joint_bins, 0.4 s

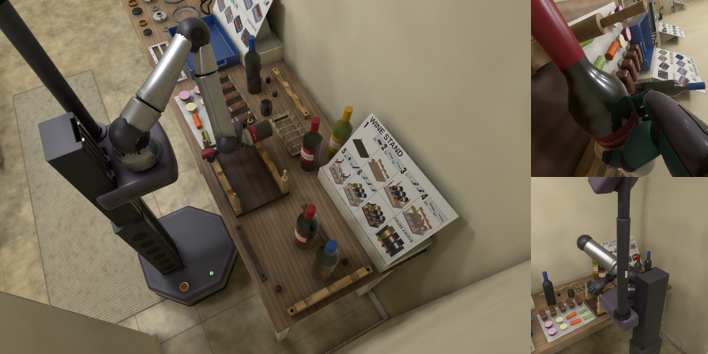R joints -26 66 -41 127 122 81 152, 432 45 109, 54 0 -84, 1 100 0, 68, tips 16 10 125, 22 95 127, 5 91 126, -12 91 122, -28 92 108. Torso joints 871. Base. Camera 165 -731 1255, 20 44 -87, 90 -45 -2

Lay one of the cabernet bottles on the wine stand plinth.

132 143 137 120 138 130 124 141 128 128 128 129 129 128 128 128 128 128 128 128 128 128 128 128 128 128 128
